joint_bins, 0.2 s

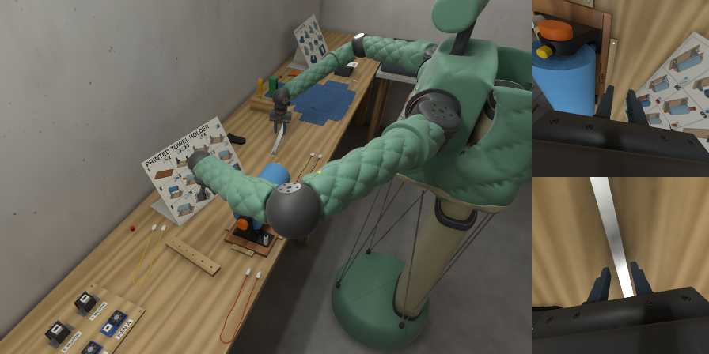R joints 74 47 -100 99 -105 70 -45, 752 -245 32, 0 0 -100, -98 -18 0, 36. L joints 104 68 -124 104 -71 58 115, 714 436 186, 0 -34 -94, 100 0 0, 23. Torso joints 846. Base. Camera 151 1201 1098, 32 -67 -67, -91 -43 -1

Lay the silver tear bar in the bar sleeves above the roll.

125 127 127 125 127 126 127 82 128 128 128 128 128 128 128 54 128 128 128 128
